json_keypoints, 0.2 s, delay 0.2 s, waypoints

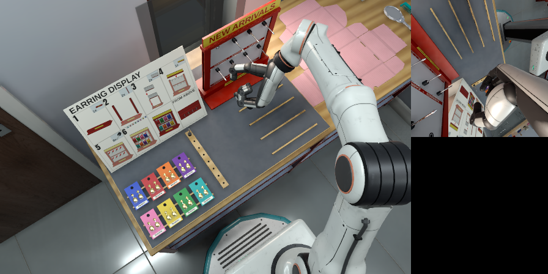R 631 -153 237, 67 59 -45, -62 11 -78, 22, tips 24 36 154, 24 97 156, 9 62 105, -14 57 94, -30 56 84. Base. Camera 259 200 1096, 30 -20 -93, -56 -83 0
{"arm": {"points": [551.0, -223.0, 291.6, 644.5, -154.9, 253.4, 618.5, -150.4, 220.8], "thumb": [23.6, 36.4, 154.4], "index": [24.0, 97.1, 156.1], "middle": [9.2, 62.3, 105.1], "ring": [-14.0, 57.2, 93.7], "little": [-30.2, 55.7, 84.5]}, "base": [0.0, 0.0, 0.000]}

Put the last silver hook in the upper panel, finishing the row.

{"arm": {"points": [571.7, -180.3, 285.8, 641.1, -103.7, 221.2, 614.1, -116.5, 191.1], "thumb": [23.4, 36.9, 154.4], "index": [23.5, 97.3, 156.1], "middle": [9.2, 61.8, 104.5], "little": [-30.2, 55.6, 83.4]}, "base": [-0.3, 0.0, 0.000]}
